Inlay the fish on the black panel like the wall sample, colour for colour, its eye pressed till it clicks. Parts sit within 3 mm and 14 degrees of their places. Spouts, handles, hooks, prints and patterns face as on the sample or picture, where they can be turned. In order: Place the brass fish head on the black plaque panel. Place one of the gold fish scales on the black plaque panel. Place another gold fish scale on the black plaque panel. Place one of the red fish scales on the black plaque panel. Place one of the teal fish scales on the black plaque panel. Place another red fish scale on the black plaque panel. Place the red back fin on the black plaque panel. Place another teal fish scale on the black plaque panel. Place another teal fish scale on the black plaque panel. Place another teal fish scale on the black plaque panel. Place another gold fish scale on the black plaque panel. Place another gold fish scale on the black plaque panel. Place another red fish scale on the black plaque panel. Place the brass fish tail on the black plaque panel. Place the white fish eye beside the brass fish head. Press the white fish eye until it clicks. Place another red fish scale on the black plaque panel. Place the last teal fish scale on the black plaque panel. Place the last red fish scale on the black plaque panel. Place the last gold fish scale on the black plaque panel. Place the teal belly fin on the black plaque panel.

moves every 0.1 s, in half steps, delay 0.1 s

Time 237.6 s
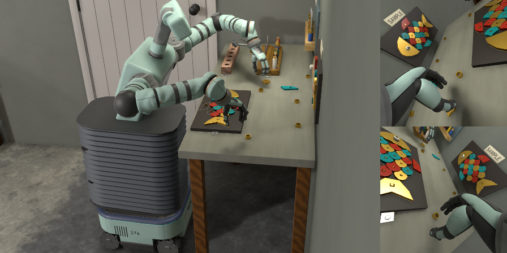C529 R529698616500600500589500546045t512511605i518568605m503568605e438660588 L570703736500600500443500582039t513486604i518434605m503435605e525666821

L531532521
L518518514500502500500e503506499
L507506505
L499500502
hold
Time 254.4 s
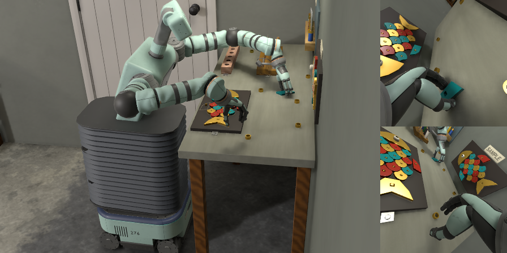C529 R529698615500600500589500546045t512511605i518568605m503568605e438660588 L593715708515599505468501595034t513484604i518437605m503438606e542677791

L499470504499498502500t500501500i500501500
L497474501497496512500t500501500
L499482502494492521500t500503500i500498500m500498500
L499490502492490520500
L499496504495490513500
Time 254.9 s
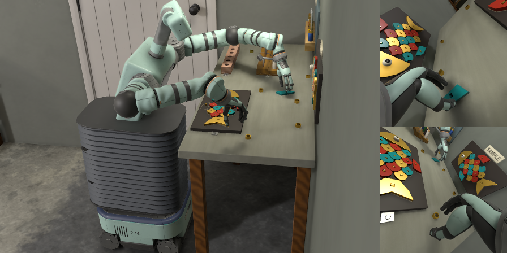C529 R529698615500600500589500546045t512511605i518568605m503568605e437660588 L592710708506600503465500593035t513484604i518437606m503436606e542675790

L497498503498494506500
L497496501499498502500
hold
hold
hold
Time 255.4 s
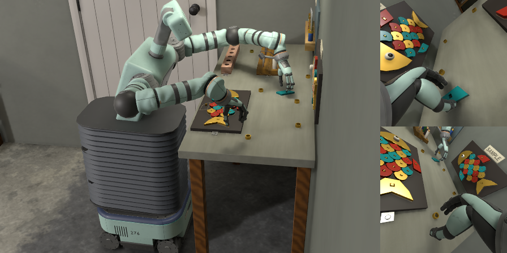C529 R529698615500600500589500546045t512511605i518568605m503568605e437660588 L592710708500600500460499592038t513486604i518436606m503435606e543675789

L499508502500504500500
L499518502498506499500
L499520502
L499518502500502500500
L497510501
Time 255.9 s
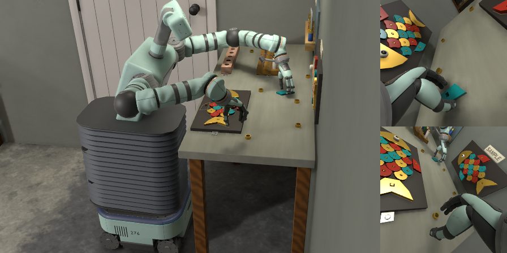C529 R529698615500600500589500546045t512511605i518568605m503568605e437660588 L593714708500600500463500593038t513486604i518436606m503435606e543677789

Le503524493
Lt500496500i500504500m500504500e503532493
L499504504t500494500i500505500m500506500
L499508502i500506500m500506500e500522494
Lt500495500i500506500m500506500e501516492
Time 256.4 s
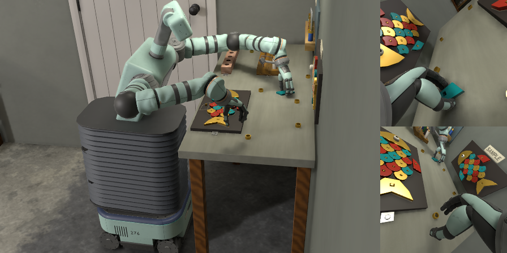C529 R529698615500600500589500546045t512511605i518568605m503568605e438660588 L593716708500600500463500593030t513482605i518439606m503439606e543682789

Lt500498499i500502499m500501499
Lt500495499i500503499m500502499
Lt501491498i499504499m500503499
hold
Li500505499m500504499
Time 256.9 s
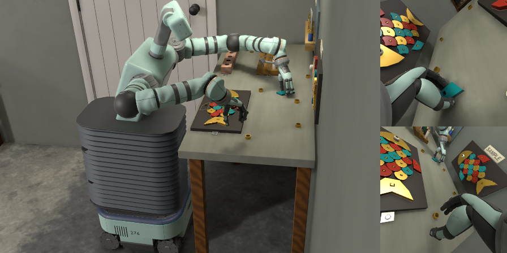C529 R529698615500600500589500546045t512511605i518568605m503568605e438660588 L593716708500600500463500593026t513480604i518442605m503441605e543684788

Lt500492498i500506499
L499500504
L497492503
L497484503
L499474502
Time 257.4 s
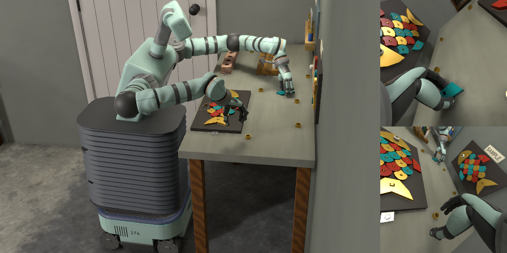C529 R529698615500600500589500546045t512511605i518568605m503568605e438660588 L593715708500600500463500593025t513480604i518443605m503441605e543684789

L496466500
L487462499500496500500
L478460496500492500500
L462460492500488500500
L445464487500482500500
